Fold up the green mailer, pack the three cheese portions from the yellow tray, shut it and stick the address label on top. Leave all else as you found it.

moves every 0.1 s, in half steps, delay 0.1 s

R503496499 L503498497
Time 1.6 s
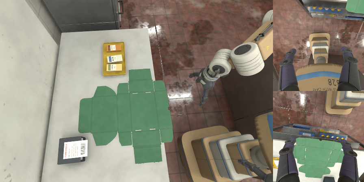C568 R571667321500600500518500402126t500426646i500574647e619591347 L597648225500600500482500598126t500575646i500426647e647579190

R503492499e500490494 L503492497
R503478497e507466488 L504478500e505480504
R503460497e511446483 L504462500e507462503
R505448498e512438481 L505450498e509454505
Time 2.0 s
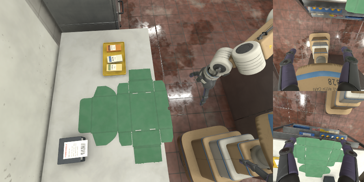C568 R571664321500600500518500402126t500426646i500574647e620588346 L597645225500600500482500598126t500575646i500426647e648577190

R504442500e512436481 L503444497e508454507
R503448499e508442484 L501448496e505456504
R501456498e502450490 L501456498e501458503
R503466499e494460498 L503466499e498458499
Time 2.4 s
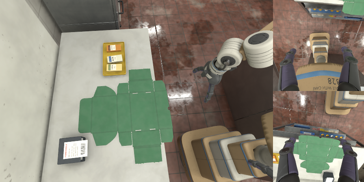C568 R571653321500600500518500402126t500426646i500574647e623574343 L597635225500600500482500598126t500575646i500426647e651567191

R503480499e493476502 Le496472499
L503494497
hold
hold
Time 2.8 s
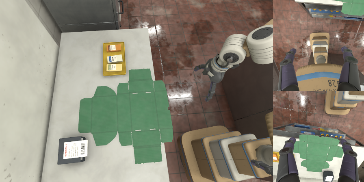C568 R571650321500600500518500402126t500426646i500574647e623568343 L597632225500600500482500598126t500575646i500426647e651561190

hold
hold
B502496499
B506488498
B511479496
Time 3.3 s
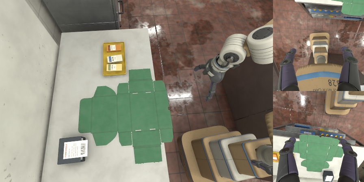C568 R571650321500600500518500402126t500426646i500574647e623568343 L597631225500600500482500598126t500575646i500426647e650561190

B516469494
B519461492
B523452490
B526446489
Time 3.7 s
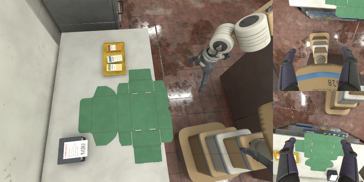C568 R564650333500600500517500401126t500426646i500574647e616569355 L588632237500600500483500599126t500575646i500426647e641561202

B529443488
B530440488
B531438488
B530438488
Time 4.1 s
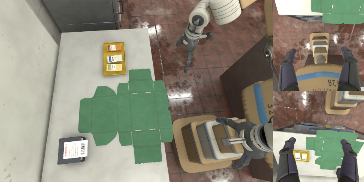C568 R551650359500600500513500401126t500426646i500574647e604568379 L572632262500600500487500599126t500575646i500426647e624561225

B529440487
B527446489
B524451490
B521458492
